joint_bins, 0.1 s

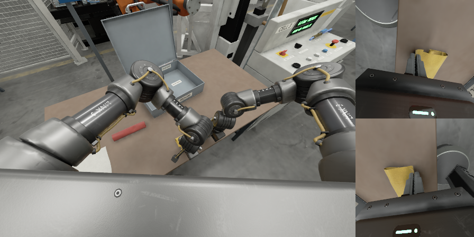R joints 83 26 -120 116 -54 -25 51, 413 -160 843, 9 12 -99, -83 -53 -14, 2. L joints 81 -18 -121 106 -72 -22 157, 324 -37 843, 15 3 -99, 84 53 14, 3. Torso joints 810. Base. Head 2 58. Camera 119 2 1491, 53 2 -85, 4 -100 0

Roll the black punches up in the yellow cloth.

128 128 128 128 128 128 128 42 128 128 128 128 128 128 128 39 128 128 128 128 128 128
